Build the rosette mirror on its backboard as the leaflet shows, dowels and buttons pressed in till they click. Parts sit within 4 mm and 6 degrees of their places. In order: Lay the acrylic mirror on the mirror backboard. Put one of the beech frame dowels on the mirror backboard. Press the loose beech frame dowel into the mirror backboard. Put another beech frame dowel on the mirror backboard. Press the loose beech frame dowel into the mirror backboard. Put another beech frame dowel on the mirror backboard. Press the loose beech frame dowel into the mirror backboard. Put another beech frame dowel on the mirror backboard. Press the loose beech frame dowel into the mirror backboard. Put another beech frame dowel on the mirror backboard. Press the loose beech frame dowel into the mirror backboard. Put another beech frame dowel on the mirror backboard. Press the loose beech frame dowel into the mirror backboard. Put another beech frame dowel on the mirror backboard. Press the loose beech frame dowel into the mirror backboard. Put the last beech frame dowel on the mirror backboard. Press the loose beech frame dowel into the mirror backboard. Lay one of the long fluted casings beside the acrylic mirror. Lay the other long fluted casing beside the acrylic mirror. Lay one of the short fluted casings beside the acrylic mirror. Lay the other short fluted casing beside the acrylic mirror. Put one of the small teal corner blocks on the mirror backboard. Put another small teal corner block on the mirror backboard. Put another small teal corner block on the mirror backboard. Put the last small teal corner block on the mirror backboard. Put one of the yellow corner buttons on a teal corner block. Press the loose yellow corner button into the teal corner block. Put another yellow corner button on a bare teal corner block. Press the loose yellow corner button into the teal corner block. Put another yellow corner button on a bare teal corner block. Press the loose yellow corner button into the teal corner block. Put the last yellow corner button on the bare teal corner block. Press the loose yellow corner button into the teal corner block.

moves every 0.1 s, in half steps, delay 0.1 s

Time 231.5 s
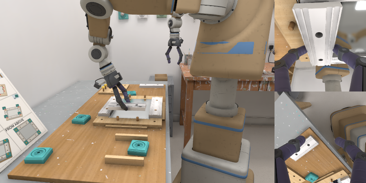C518 R557553560500600500565500424057t500463646i500536647e606463570 L486576437543590494514500599046t500531646i500469646e474479399

L503498470e493508475
L502500453500502500500e491512462
L503502442
L503504449
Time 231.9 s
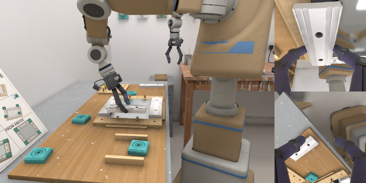C518 R557553560500600500565500424057t500463646i500536647e606463570 L486576430543590494515500599046t500531646i500469646e473480393

L504506468
L503508484498500499500
L502508494
L501510498
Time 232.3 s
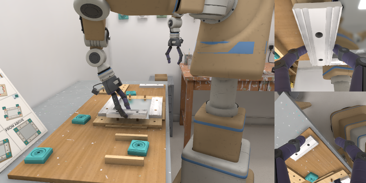C518 R557552560500600500565500424057t500463646i500536647e606463570 L486578424543590493515500599046t500531646i500469646e472481387

L503512499
L503512499
L501512498
L501512498
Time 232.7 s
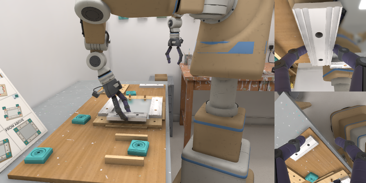C518 R557552559500600500565500424057t500463646i500536647e606463570 L486582424543590493515500599046t500531646i500469646e472483388

L503510499t500487497i500519496
L503504499t500495499i500507499
Lt500501500i500499500
Lt500503500i500497500
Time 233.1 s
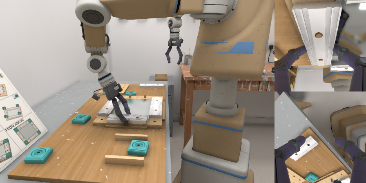C518 R557552560500600500565500424057t500463646i500536647e606463570 L487583424543590493515500599047t500532646i500468646e472484388

Lt500504500i500496500
hold
Lt500503500
hold
hold
